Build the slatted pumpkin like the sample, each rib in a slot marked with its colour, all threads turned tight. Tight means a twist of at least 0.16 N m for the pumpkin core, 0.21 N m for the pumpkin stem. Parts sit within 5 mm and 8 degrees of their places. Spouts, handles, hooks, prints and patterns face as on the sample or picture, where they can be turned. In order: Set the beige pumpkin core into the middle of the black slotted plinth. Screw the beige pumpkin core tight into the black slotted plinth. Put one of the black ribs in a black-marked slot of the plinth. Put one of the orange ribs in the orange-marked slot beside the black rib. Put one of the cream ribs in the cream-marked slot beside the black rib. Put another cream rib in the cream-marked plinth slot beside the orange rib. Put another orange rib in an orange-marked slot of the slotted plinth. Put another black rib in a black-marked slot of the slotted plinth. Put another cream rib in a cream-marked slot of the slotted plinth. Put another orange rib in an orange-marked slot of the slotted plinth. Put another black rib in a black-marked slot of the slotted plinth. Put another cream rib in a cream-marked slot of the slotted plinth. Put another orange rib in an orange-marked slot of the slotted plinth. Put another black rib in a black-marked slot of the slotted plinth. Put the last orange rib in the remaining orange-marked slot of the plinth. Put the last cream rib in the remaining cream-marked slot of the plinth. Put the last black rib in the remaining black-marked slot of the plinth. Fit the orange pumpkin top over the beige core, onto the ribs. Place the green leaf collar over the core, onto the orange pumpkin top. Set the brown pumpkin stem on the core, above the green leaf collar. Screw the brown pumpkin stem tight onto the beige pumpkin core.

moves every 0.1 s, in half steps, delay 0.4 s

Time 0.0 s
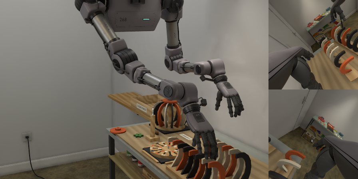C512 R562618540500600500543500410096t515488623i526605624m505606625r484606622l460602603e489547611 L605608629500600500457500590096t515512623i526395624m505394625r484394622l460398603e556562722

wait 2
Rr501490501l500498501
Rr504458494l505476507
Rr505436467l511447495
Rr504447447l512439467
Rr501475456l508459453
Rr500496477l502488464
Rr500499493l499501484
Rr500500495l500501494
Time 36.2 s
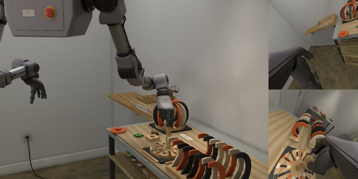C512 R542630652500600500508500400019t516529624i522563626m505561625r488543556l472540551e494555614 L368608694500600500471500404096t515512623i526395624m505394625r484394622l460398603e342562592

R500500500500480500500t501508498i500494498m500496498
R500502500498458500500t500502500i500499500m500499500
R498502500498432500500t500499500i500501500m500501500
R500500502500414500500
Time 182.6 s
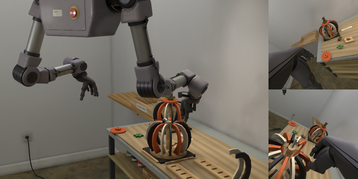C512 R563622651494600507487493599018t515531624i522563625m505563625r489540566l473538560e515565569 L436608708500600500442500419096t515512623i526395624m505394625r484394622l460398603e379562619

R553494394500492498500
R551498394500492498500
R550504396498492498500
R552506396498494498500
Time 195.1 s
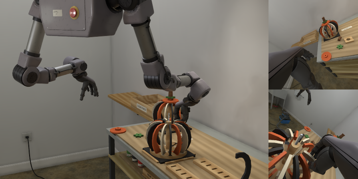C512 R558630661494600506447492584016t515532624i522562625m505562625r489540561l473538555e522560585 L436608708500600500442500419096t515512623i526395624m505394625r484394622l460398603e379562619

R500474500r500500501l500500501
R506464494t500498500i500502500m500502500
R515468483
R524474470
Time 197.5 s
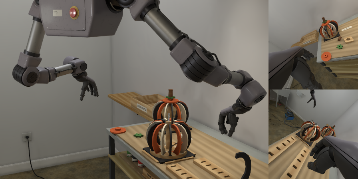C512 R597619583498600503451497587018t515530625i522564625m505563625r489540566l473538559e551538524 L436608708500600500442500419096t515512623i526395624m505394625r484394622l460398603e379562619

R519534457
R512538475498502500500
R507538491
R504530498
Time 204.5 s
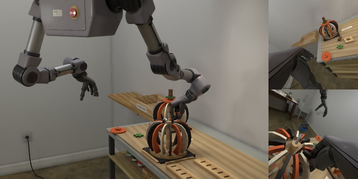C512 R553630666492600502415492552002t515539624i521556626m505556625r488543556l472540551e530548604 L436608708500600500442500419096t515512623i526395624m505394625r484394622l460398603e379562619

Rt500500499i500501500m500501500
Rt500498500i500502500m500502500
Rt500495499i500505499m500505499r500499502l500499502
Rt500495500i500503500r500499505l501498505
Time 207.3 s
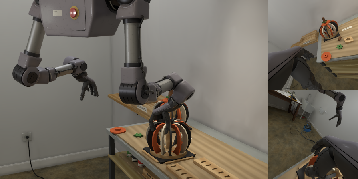C512 R527628615497600501417497556051t515514624i523580626m505580625r489540566l473538559e499566549 L436608708500600500442500419096t515512623i526395624m505394625r484394622l460398603e379562619

R475544442500504498500
R485526465500504498500
R491512483
hold
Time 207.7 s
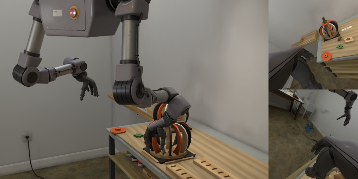C512 R521640598498600501418498557051t515514624i523580626m505580625r489540566l473538559e494562534 L436608708500600500442500419096t515512623i526395624m505394625r484394622l460398603e379562619

R500500500
hold
hold
hold
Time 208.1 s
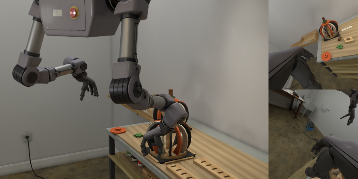C512 R518645591499600501419499559051t515514624i523580626m505580625r489540566l473538559e492560528 L436608708500600500442500419096t515512623i526395624m505394625r484394622l460398603e379562619

hold
B502503499
B505508496
B509515494
B512520491
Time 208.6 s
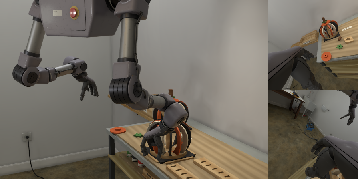C512 R518645591499600501419499559051t515514624i523580626m505580625r489540566l473538559e491560528 L436608708500600500442500419096t515512623i526395624m505394625r484394622l460398603e379562619

B515525489
B519530487
B522535485
B525539483
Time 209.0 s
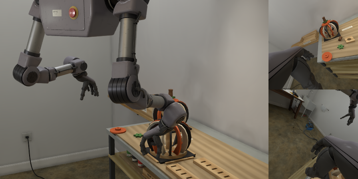C512 R517645593499600501419499559051t515514624i523580626m505580625r489540566l473538559e490560530 L435608711500600500441500419096t515512623i526395624m505394625r484394622l460398603e378562623

B527543481
B530547479
B532551477
B534554476
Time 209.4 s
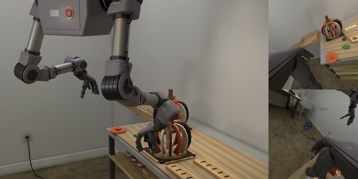C512 R511645604499600501422499562051t515514624i523580626m505580625r489540566l473538559e482560542 L435608724500600500438500421096t515512623i526395624m505394625r484394622l460398603e374562639

B536558475
B539560473
B541563472
B541564472
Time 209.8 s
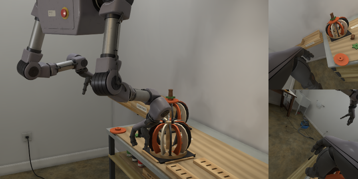C512 R504645621499600501425499567051t515514624i523580626m505580625r489540566l473538559e472560561 L435609745500600500434500425096t515512623i526395624m505394625r484394622l460398603e369562663

B541565471
B541564471
B542565471
B542566471
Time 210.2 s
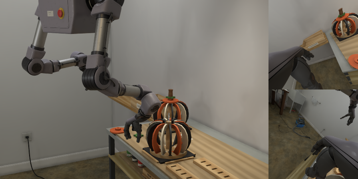C512 R496645644499600501431499572051t515514624i523580626m505580625r489540566l473538559e459560586 L436608773500600500428500430096t515512623i526395624m505394625r484394622l460398603e365562696

B542565471
B541564471
B540562472
B538560474
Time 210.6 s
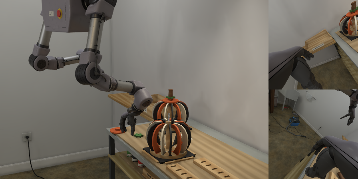C512 R490645669499600501437499578051t515514624i523580626m505580625r489540566l473538559e448560614 L441609803500600500423500437096t515512623i526395624m505394625r484394622l460398603e363562732

B537559474
B535556476
B533552477
B532549478
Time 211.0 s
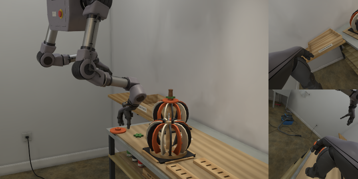C512 R485645695500600501443499582051t515514624i523580626m505580625r489540566l473538559e439560643 L447608832500600500418500443096t515512623i526395624m505394625r484394622l460398603e364562768

B528544480
B525540482
B523537484
B520532486
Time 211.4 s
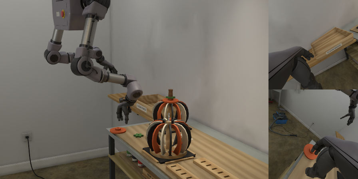C512 R483645717500600501449499586051t515514624i523580626m505580625r489540566l473538559e433560670 L455608857500600500414500449096t515512623i526395624m505394625r484394622l460398603e367562799

B517527488
B513521491
B509516493
B506510496
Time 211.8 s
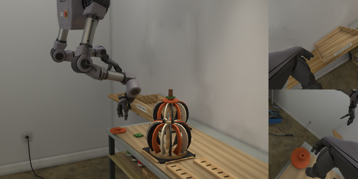C512 R482645734500600501454499589051t515514624i523580626m505580625r489540566l473538559e430560689 L462608875500600500411500454096t515512623i526395624m505394625r484394622l460398603e371562821

hold
hold
hold
hold
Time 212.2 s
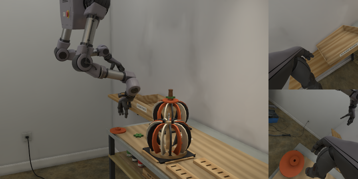C512 R483645743500600501457499590051t515514624i523580626m505580625r489540566l473538559e429560699 L466608885500600500410500456096t515512623i526395624m505394625r484394622l460398603e374562834

hold
hold
R491512493
R481528484
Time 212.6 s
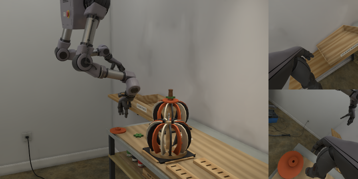C512 R483645744500600501457499590051t515514624i523580626m505580625r489540566l473538559e429560701 L466608885500600500410500456096t515512623i526395624m505394625r484394622l460398603e374562835

R466544473
R459554467498502500500
R462552471
R479540484
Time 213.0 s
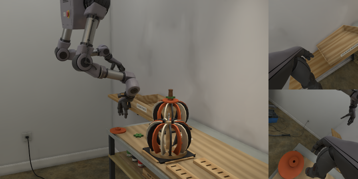C512 R482647743500600501457499590051t515514624i523580626m505580625r489540566l473538559e429560700 L466608886500600500410500456096t515512623i526395624m505394625r484394622l460398603e374562835

R493526493
R498514498
R500506500
hold
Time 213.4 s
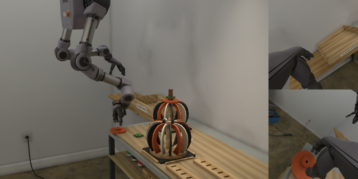C512 R474657737500600500458500591051t515514624i523580626m505580625r489540566l473538559e427559699 L466608885500600500410500456096t515512623i526395624m505394625r484394622l460398603e374562835

hold
hold
R500502500t500503500i500496500m500496500
R500506500t501506500i500498500m500498500
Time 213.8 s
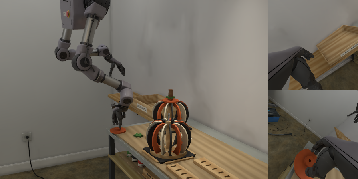C512 R474660737500600500458500591051t515514624i523580626m505580625r489540566l473538559e428560700 L466608886500600500410500456096t515512623i526395624m505394625r484394622l460398603e374562835

R500510500t501514499i500494499m500494499r500500498l500500498
R500512502t500501500i500498500m500498500r500500501l500500501
R500512502i500499500m500499500r500500501l500500501
R500512500l500500501
R502510498
R502508500
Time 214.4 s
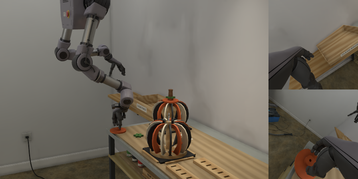C512 R474661737500600500458500591042t515520624i523577626m505577625r489540565l473538559e429560701 L466608886500600500410500456096t515512623i526395624m505394625r484394622l460398603e374562835

R500506500
R498506500
hold
R500504500
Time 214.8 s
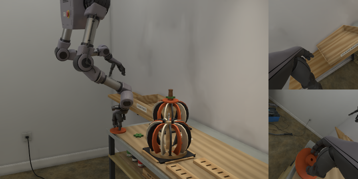C512 R474663737500600500458500591043t515518624i523576626m505576625r489540566l473538560e430561702 L466608885500600500410500456096t515512623i526395624m505394625r484394622l460398603e374562835

R500504500
R500500500
hold
hold
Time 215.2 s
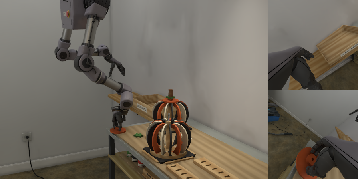C512 R474664737500600500458500591043t515518624i523576626m505576625r489540566l473538559e431561702 L466608885500600500410500456096t515512623i526395624m505394625r484394622l460398603e374562835

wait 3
Rt500501500i500499500
Rt500504500i500496500m500496500
Rt500505500i499495500m500495500
Rt500505500i499494500m500495500
R500500500t500504500i499494500m500495500
Rt500504500i499494500m500499500
Rt500504500i500500499m500501500
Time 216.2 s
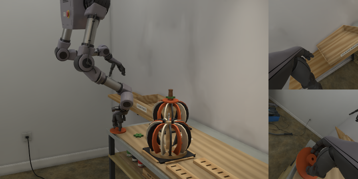C512 R474665737500600500458500591042t515519624i523575626m505575625r489540566l473538559e431561702 L466608885500600500410500456096t515512623i526395624m505394625r484394622l460398603e374562835

Rt501508499i500496499m500496499r500500499
Rt502521494i499489497m500489497r500500497l500500498
Rt504532488i498481495m500483494
Rt504534486i498480493m500484493r500500497l500500497
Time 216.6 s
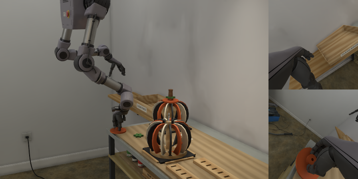C512 R474664737500600500458500591031t515523624i522568626m505570625r489540566l473538559e431561702 L466608886500600500410500456096t515512623i526395624m505394625r484394622l460398603e374562835

R500488500t504535486i498479493m500483493r500500497
R500468500l500500498
R507458493500518500500r500500497l500500498
R517462483500546500500r500500497l500500498
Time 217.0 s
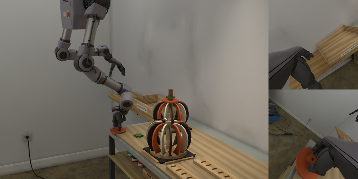C512 R474665737500600500458500591027t515526624i522568625m505568625r489540564l473538558e431561702 L466608886500600500410500456096t515512623i526395624m505394625r484394622l460398603e374562835

R531464466500570500500
R544456453502580500500r500501497l500501498
R555446444502582498500
R561438439502584498500
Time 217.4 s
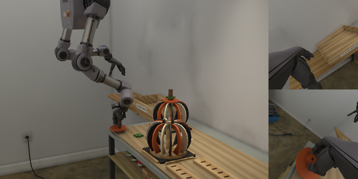C512 R474659736500600500461500592026t514526624i522567625m505568625r489540561l473538556e428559699 L466608886500600500410500456096t515512623i526395624m505394625r484394622l460398603e374562835

R563434435500586498500t506535485r500501499l500501498
R564432433500582498500
R559436437500576498500
R555442442500568498500t506534486r500501499l500501499
